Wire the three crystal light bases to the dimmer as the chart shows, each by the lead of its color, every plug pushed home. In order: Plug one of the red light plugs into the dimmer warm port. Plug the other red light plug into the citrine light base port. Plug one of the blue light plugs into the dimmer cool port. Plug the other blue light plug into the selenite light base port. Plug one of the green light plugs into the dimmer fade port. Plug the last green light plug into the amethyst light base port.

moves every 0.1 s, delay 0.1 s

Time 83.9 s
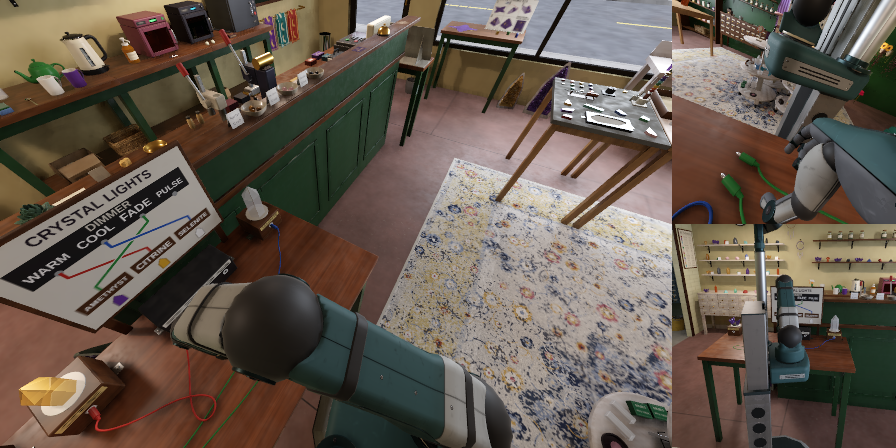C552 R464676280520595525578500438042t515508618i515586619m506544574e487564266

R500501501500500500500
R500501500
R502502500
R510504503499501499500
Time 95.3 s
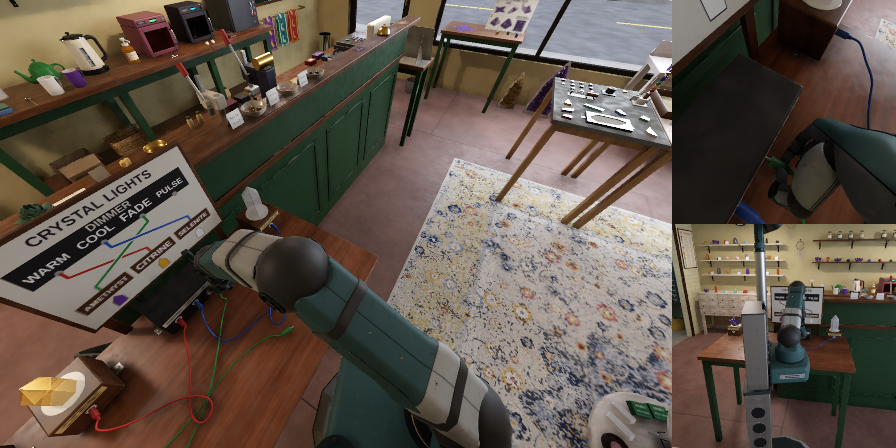C552 R408681324445575464541562566002t517533606i519556608m507545564e489573285

Rt500503498
Rt501504498i502493496m500500499
R499500500t501506497i502491495
R497500501t502511494i503486491m499500500
R496500501t502515492i503483489
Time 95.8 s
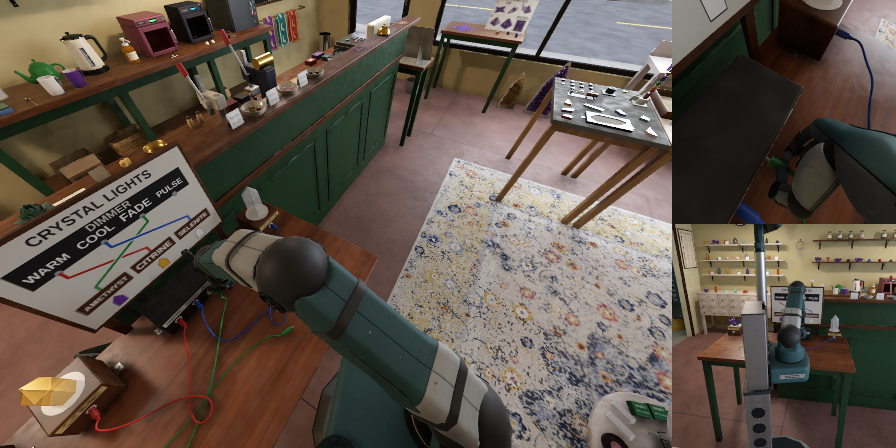C552 R408681324445575464542562566002t517534606i519556608m507545563e489573285

R495500502
R494499502t503516492i504483489m501500499
R494499502
R493499503
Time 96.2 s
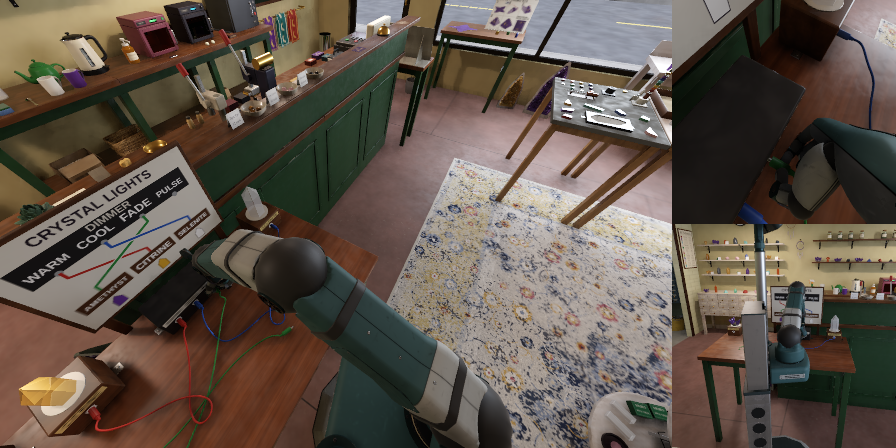C552 R407680324445575464542562566001t517535606i519555608m506545563e488574285

R493500503
R493500503
hold
hold
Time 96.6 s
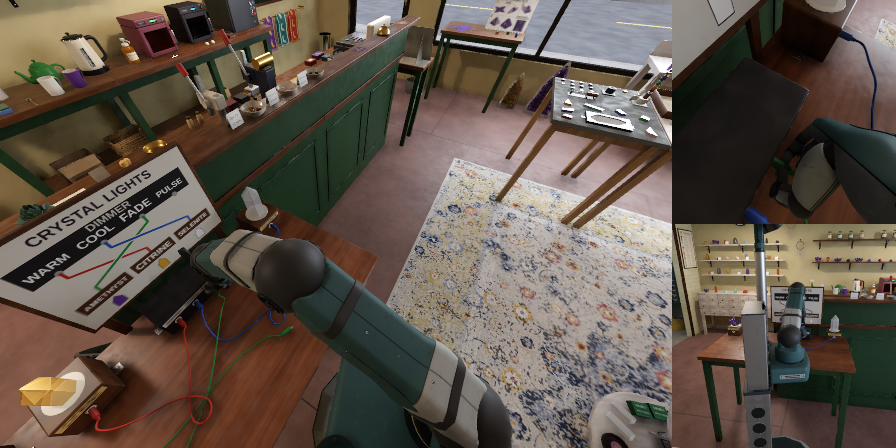C552 R406680325445575464542562566000t516535606i519556608m507545563e488575286

R497499500
R499499499
R501500498
R502500497
